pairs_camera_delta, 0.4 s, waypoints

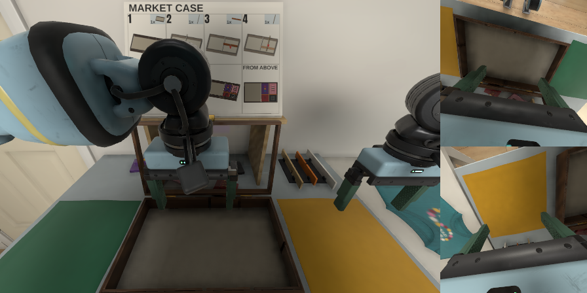R 304 115 327, 0 84 54, -100 0 0, 110. L -44 98 290, 0 85 53, -100 0 0, 110. Base. Head 0 32. Camera 420, 0 -85 -53

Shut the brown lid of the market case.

R: position x=+0 y=+0 z=+0 rotation rx=+0.0 ry=-0.1 rz=+0.1 | L: position x=+0 y=-1 z=+0 grip=-40 | base forward=+0 left=+0 turn_left=+0.0 | head pan=-0.1 tilt=+0.0
